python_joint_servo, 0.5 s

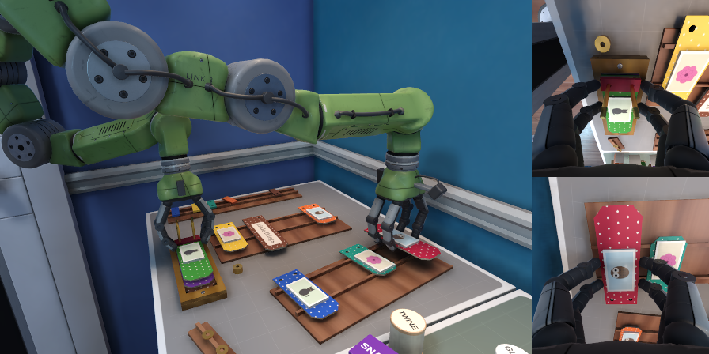R joints 5 34 30 22 148 103 -38, 647 -243 46, 1 0 -100, -100 -1 -1, 53, tips 18 -35 147, 18 34 147, -18 34 146, -18 -35 147. L joints -35 -48 58 92 151 119 -13, 278 4 45, -3 -21 -98, 99 -16 0, 56, tips 18 36 147, 18 -36 147, -18 -33 146, -18 33 146. Torso joints 747. Base. Camera 127 -638 386, 46 83 -31, 87 -50 -5
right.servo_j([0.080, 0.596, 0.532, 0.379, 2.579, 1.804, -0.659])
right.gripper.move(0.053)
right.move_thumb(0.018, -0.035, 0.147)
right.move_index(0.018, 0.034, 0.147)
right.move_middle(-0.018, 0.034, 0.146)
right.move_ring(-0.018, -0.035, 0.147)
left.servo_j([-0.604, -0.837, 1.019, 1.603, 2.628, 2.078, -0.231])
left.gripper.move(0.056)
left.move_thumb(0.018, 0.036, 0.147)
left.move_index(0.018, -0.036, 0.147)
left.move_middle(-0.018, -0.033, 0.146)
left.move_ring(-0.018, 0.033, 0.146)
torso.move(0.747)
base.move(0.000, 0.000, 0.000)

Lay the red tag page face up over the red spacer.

right.servo_j([-0.013, 0.027, 1.031, 0.646, 2.419, 2.101, -0.682])
right.gripper.move(0.038)
right.move_thumb(0.018, -0.034, 0.147)
right.move_index(0.018, 0.032, 0.146)
right.move_middle(-0.018, 0.032, 0.146)
right.move_ring(-0.018, -0.032, 0.147)
left.servo_j([-0.605, -0.846, 1.039, 1.610, 2.612, 2.106, -0.243])
left.gripper.move(0.064)
left.move_thumb(0.018, 0.040, 0.147)
left.move_index(0.018, -0.040, 0.147)
left.move_middle(-0.018, -0.039, 0.146)
left.move_ring(-0.018, 0.040, 0.146)
